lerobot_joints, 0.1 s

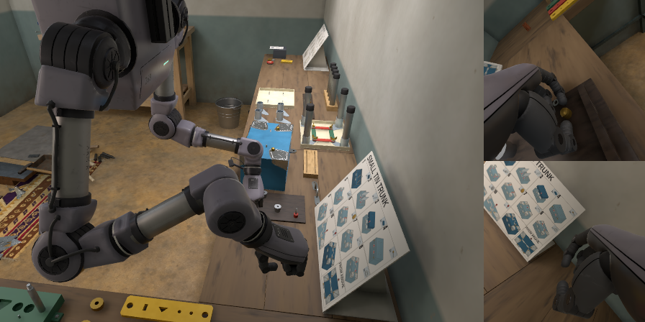R joints -10 26 132 29 -78 -1, 411 -303 1075, 3 0 -100, 94 34 3, 10, tips 15 28 109, 22 64 109, 5 44 74, -11 40 66, -27 37 59. L joints -12 -2 93 36 -80 -92, 286 158 804, 0 0 -100, -9 100 0, 13, tips 15 -27 108, 23 -66 109, 5 -43 74, -11 -40 66, -27 -38 59. Torso joints 637. Base. Camera 387 -752 1623, -11 83 -55, 99 13 0
{"right_j1.pos": -10.2, "right_j2.pos": 26.3, "right_j3.pos": 131.6, "right_j4.pos": 29.5, "right_j5.pos": -78.0, "right_j6.pos": -0.9, "right_grip.pos": 11, "right_thumb_x.pos": 15.1, "right_thumb_y.pos": 28.4, "right_thumb_z.pos": 108.6, "right_index_x.pos": 22.4, "right_index_y.pos": 63.9, "right_index_z.pos": 109.4, "right_middle_x.pos": 5.0, "right_middle_y.pos": 43.5, "right_middle_z.pos": 74.0, "right_ring_x.pos": -11.3, "right_ring_y.pos": 39.7, "right_ring_z.pos": 65.7, "right_little_x.pos": -27.0, "right_little_y.pos": 37.3, "right_little_z.pos": 59.3, "left_j1.pos": -12.0, "left_j2.pos": -1.5, "left_j3.pos": 92.7, "left_j4.pos": 36.0, "left_j5.pos": -79.5, "left_j6.pos": -91.6, "left_grip.pos": 13, "left_thumb_x.pos": 15.3, "left_thumb_y.pos": -26.6, "left_thumb_z.pos": 107.9, "left_index_x.pos": 22.6, "left_index_y.pos": -65.8, "left_index_z.pos": 109.0, "left_middle_x.pos": 5.0, "left_middle_y.pos": -43.3, "left_middle_z.pos": 73.8, "left_ring_x.pos": -11.3, "left_ring_y.pos": -40.2, "left_ring_z.pos": 65.7, "left_little_x.pos": -27.0, "left_little_y.pos": -37.5, "left_little_z.pos": 59.3, "t1.pos": 637.0, "forward.pos": 0.0, "left.pos": 0.0, "turn_left.pos": 0.0}

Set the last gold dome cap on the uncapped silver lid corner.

{"right_j1.pos": -10.3, "right_j2.pos": 26.4, "right_j3.pos": 131.7, "right_j4.pos": 29.5, "right_j5.pos": -78.0, "right_j6.pos": -0.8, "right_grip.pos": 10, "right_thumb_x.pos": 15.2, "right_thumb_y.pos": 28.4, "right_thumb_z.pos": 108.7, "right_index_x.pos": 22.0, "right_index_y.pos": 64.0, "right_index_z.pos": 109.3, "right_middle_x.pos": 5.0, "right_middle_y.pos": 43.5, "right_middle_z.pos": 74.1, "right_ring_x.pos": -11.3, "right_ring_y.pos": 39.7, "right_ring_z.pos": 65.8, "right_little_x.pos": -27.0, "right_little_y.pos": 37.3, "right_little_z.pos": 59.4, "left_j1.pos": -12.0, "left_j2.pos": -1.6, "left_j3.pos": 92.4, "left_j4.pos": 36.0, "left_j5.pos": -79.2, "left_j6.pos": -91.8, "left_grip.pos": 12, "left_thumb_x.pos": 15.5, "left_thumb_y.pos": -28.7, "left_thumb_z.pos": 108.7, "left_index_x.pos": 22.6, "left_index_y.pos": -64.8, "left_index_z.pos": 109.8, "left_middle_x.pos": 5.0, "left_middle_y.pos": -43.3, "left_middle_z.pos": 73.9, "left_ring_x.pos": -11.4, "left_ring_y.pos": -40.2, "left_ring_z.pos": 65.8, "left_little_x.pos": -27.2, "left_little_y.pos": -37.2, "left_little_z.pos": 58.9, "t1.pos": 636.9, "forward.pos": 0.0, "left.pos": 0.0, "turn_left.pos": 0.0}
